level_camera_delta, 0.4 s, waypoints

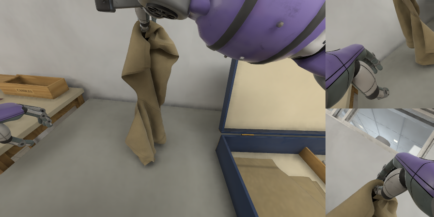R -50 33 416, -15 71 69, -15 -71 69, 3, tips 16 41 123, 21 60 124, 4 59 125, -13 56 122. L -358 283 272, 13 94 31, -36 34 -87, 45, tips 15 -17 124, 21 -77 125, 4 -77 125, -12 -77 122. Base. Head 3 36. Camera 535, 0 59 81, 100 0 0

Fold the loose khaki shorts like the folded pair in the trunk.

R500499500500500500497t500508497i499496499m500498499r500500500 L500500500t500499500i500500500m500501500r500501500 B500500500 E500501
